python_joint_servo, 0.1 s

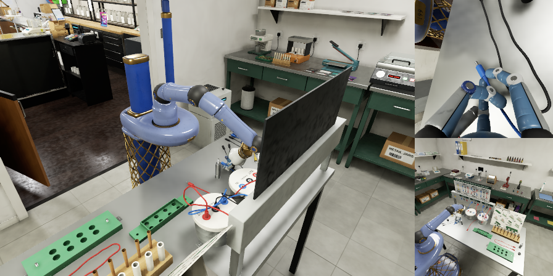R joints 14 69 30 65 -21 92 17, 487 17 16, -65 3 -76, 76 -2 -65, 19, tips 0 29 102, 11 6 146, -11 5 146. Torso joints 581. Base. Camera 1103 -832 794, -56 65 -51, 75 66 2
arm.servo_j([0.252, 1.201, 0.519, 1.142, -0.361, 1.611, 0.295])
arm.gripper.move(0.019)
arm.move_thumb(0.000, 0.029, 0.102)
arm.move_index(0.011, 0.006, 0.146)
arm.move_middle(-0.011, 0.005, 0.146)
torso.move(0.581)
base.move(0.000, 0.000, 0.000)

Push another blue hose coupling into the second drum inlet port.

arm.servo_j([0.252, 1.206, 0.517, 1.142, -0.363, 1.606, 0.296])
arm.gripper.move(0.034)
arm.move_thumb(0.000, 0.028, 0.100)
arm.move_index(0.016, 0.020, 0.147)
arm.move_middle(-0.016, 0.018, 0.147)
